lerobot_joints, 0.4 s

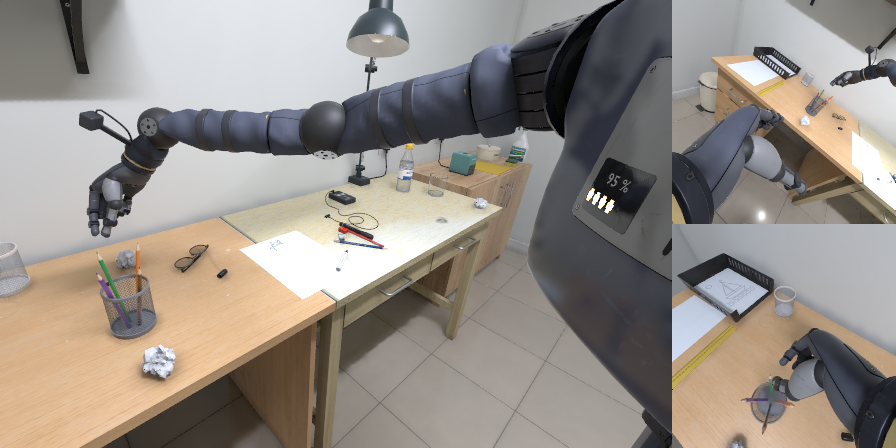R joints 66 32 -48 34 69 -54 31, 755 -360 201, 5 52 -86, 87 -44 -21, 10, tips 15 29 124, 15 64 126, 6 44 74, -10 40 66, -21 39 60. L joints -16 34 -19 136 38 -42 62, 366 55 221, 3 -88 -48, -100 -7 7, 96, tips 15 12 123, 21 -106 124, 4 -106 125, -13 -107 122, -28 -104 102. Torso joints 762. Camera 319 191 506, -1 -90 -43, -100 -2 6
{"right_j1.pos": 65.8, "right_j2.pos": 31.6, "right_j3.pos": -48.5, "right_j4.pos": 34.3, "right_j5.pos": 69.0, "right_j6.pos": -54.1, "right_j7.pos": 30.7, "right_grip.pos": 10, "right_thumb_x.pos": 14.9, "right_thumb_y.pos": 29.1, "right_thumb_z.pos": 124.1, "right_index_x.pos": 15.4, "right_index_y.pos": 64.5, "right_index_z.pos": 125.6, "right_middle_x.pos": 6.1, "right_middle_y.pos": 43.6, "right_middle_z.pos": 74.2, "right_ring_x.pos": -10.1, "right_ring_y.pos": 40.2, "right_ring_z.pos": 66.4, "right_little_x.pos": -21.4, "right_little_y.pos": 39.0, "right_little_z.pos": 60.0, "left_j1.pos": -16.4, "left_j2.pos": 33.9, "left_j3.pos": -18.6, "left_j4.pos": 136.4, "left_j5.pos": 38.2, "left_j6.pos": -41.9, "left_j7.pos": 61.9, "left_grip.pos": 100, "left_thumb_x.pos": 15.0, "left_thumb_y.pos": 12.0, "left_thumb_z.pos": 123.1, "left_index_x.pos": 21.1, "left_index_y.pos": -105.6, "left_index_z.pos": 124.2, "left_middle_x.pos": 3.9, "left_middle_y.pos": -106.2, "left_middle_z.pos": 125.3, "left_ring_x.pos": -12.6, "left_ring_y.pos": -106.9, "left_ring_z.pos": 121.5, "left_little_x.pos": -28.1, "left_little_y.pos": -104.4, "left_little_z.pos": 102.2, "t1.pos": 762.4}

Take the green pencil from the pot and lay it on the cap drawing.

{"right_j1.pos": 62.5, "right_j2.pos": 30.3, "right_j3.pos": -48.4, "right_j4.pos": 34.1, "right_j5.pos": 67.7, "right_j6.pos": -50.2, "right_j7.pos": 31.6, "right_grip.pos": 10, "right_thumb_x.pos": 14.8, "right_thumb_y.pos": 28.9, "right_thumb_z.pos": 124.1, "right_index_x.pos": 14.5, "right_index_y.pos": 64.5, "right_index_z.pos": 125.1, "right_middle_x.pos": 6.0, "right_middle_y.pos": 43.5, "right_middle_z.pos": 74.2, "right_ring_x.pos": -10.1, "right_ring_y.pos": 40.2, "right_ring_z.pos": 66.6, "right_little_x.pos": -20.8, "right_little_y.pos": 38.6, "right_little_z.pos": 59.5, "left_j1.pos": -16.4, "left_j2.pos": 33.9, "left_j3.pos": -18.6, "left_j4.pos": 136.4, "left_j5.pos": 38.3, "left_j6.pos": -41.9, "left_j7.pos": 61.9, "left_grip.pos": 100, "left_thumb_x.pos": 15.0, "left_thumb_y.pos": 12.0, "left_thumb_z.pos": 123.1, "left_index_x.pos": 21.1, "left_index_y.pos": -105.6, "left_index_z.pos": 124.2, "left_middle_x.pos": 3.9, "left_middle_y.pos": -106.2, "left_middle_z.pos": 125.3, "left_ring_x.pos": -12.6, "left_ring_y.pos": -106.9, "left_ring_z.pos": 121.5, "left_little_x.pos": -28.1, "left_little_y.pos": -104.4, "left_little_z.pos": 102.2, "t1.pos": 762.4}
